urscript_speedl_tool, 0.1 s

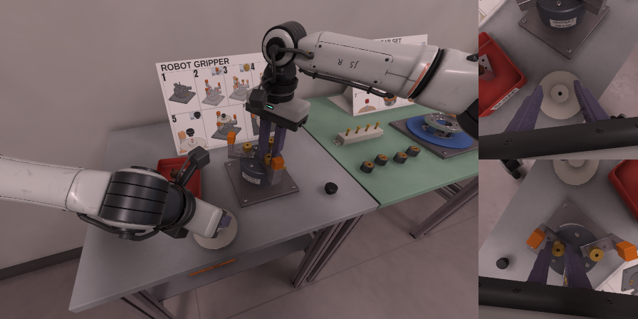R 77 350 387, 0 100 0, -75 0 66, 24. L -61 416 257, 22 86 45, 90 0 -44, 60. Head -1 43. Camera 475, 0 68 73, 100 0 0

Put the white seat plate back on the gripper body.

speedl(in_tool([0.000, 0.000, 0.000, 0.00, -0.01, 2.07]), a=5) # right
rq_move(255) # right
speedl(in_tool([0.000, 0.000, 0.000, 0.00, 0.00, 0.00]), a=5) # left
rq_move(136) # left
set_head([0.00, 0.00])
